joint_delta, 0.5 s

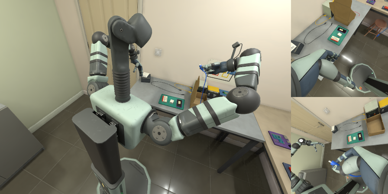R joints 147 43 49 67 53 -88 3, 465 -208 1384, -51 85 -16, 66 26 -70, 3, tips 13 28 104, 13 48 106, 6 38 54, -9 36 48. L joints 150 28 0 88 -8 -66 0, 474 251 1171, -61 -42 -67, -79 23 57, 81, tips 13 10 103, 18 -89 104, 3 -89 105, -11 -90 102. Torso joints 806. Base. Camera -233 -309 1666, 64 43 -64, 60 -80 7

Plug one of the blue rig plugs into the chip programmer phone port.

R501500500501500500500497t501507498i501491497m500500500r500500500 L501500500500500500500500
